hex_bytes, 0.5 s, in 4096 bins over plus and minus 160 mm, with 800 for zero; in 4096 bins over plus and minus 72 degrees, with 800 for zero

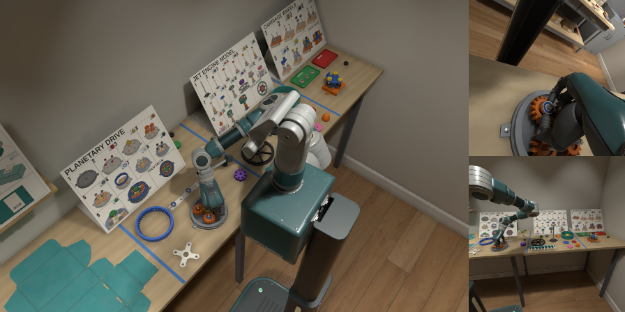R -66 1323 775, 0 100 -1, 39 -1 -92, 10, tips 17 30 105, 18 65 106, 6 46 62, -10 43 56, -22 42 51. Base. Camera 1351, 0 79 61, 100 0 0

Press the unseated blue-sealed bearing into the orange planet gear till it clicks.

819807779800800800F007FF83880A7F47E28078007E689B8017D78838087D9873800800800
